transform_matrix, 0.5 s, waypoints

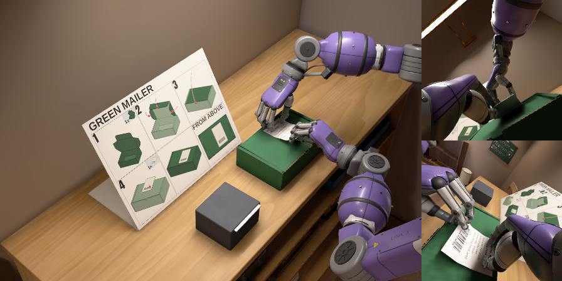R 637 -79 86, 0 0 -100, 27 96 0, 30, tips 16 24 125, 21 69 125, 4 70 125, -12 70 122. L 556 -50 102, 84 -5 -54, -54 2 -84, 0, tips 16 -41 123, 22 -52 125, 5 -52 125, -12 -47 122. Base. Camera 150 934 1035, 42 -60 -68, -82 -58 0
right matrix: -0.964 0.267 -0.001 0.637 0.267 0.964 0.003 -0.079 0.001 0.003 -1.000 0.086; gripper: 0.030; thumb: 0.016 0.024 0.125; index: 0.021 0.069 0.125; middle: 0.004 0.070 0.125; ring: -0.012 0.070 0.122
left matrix: -0.054 -0.541 0.839 0.556 -0.998 0.015 -0.054 -0.050 0.016 -0.841 -0.541 0.102; gripper: 0.000; thumb: 0.016 -0.041 0.123; index: 0.022 -0.052 0.125; middle: 0.005 -0.052 0.125; ring: -0.012 -0.047 0.122
base: 0.000 0.000 0.000

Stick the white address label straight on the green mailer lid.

right matrix: -0.963 0.268 -0.001 0.636 0.268 0.963 0.002 -0.079 0.002 0.001 -1.000 0.078; thumb: 0.014 0.025 0.124; middle: 0.004 0.069 0.125
left matrix: -0.053 -0.542 0.839 0.556 -0.998 0.015 -0.054 -0.050 0.016 -0.841 -0.542 0.102; thumb: 0.016 -0.038 0.123; index: 0.021 -0.055 0.125; middle: 0.005 -0.054 0.124; ring: -0.012 -0.050 0.122
